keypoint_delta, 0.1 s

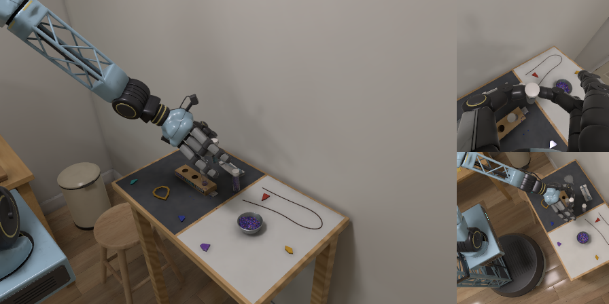R -64 564 877, 78 63 6, 7 0 -100, 16, tips 0 -23 158, 30 95 176, 0 17 159, -30 95 176. Base. Camera 766, -3 55 83, 100 5 0

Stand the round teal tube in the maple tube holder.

R476488529503499485500499514t500508496i500500500m500489494r500500500 B500500500
